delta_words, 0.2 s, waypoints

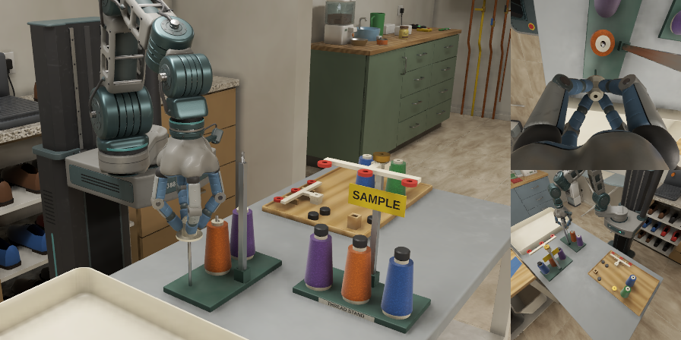R -113 443 998, 0 100 0, 29 0 -96, 20, tips 0 -20 157, 20 0 157, 0 19 158, -20 0 157. Base. Camera 1398, 0 33 94, 100 -1 0

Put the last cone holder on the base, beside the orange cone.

R down 35 tipaway 0 close 15t500514493i479500488m500476487r522500488 B500500500
